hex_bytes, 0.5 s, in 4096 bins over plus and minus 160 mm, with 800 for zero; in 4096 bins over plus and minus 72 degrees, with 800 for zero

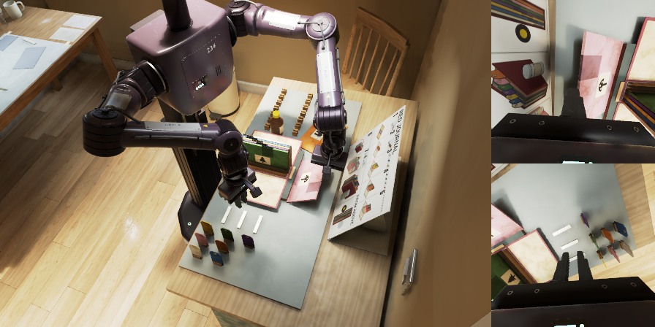R -118 987 619, 0 100 0, -69 0 -72, 14. L 165 1087 771, -6 100 2, -93 -6 36, 0. Base. Camera 1185, -8 79 61, 99 10 0

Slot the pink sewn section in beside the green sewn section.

800800800800800800DFC8099557075A9807800A2E800800800
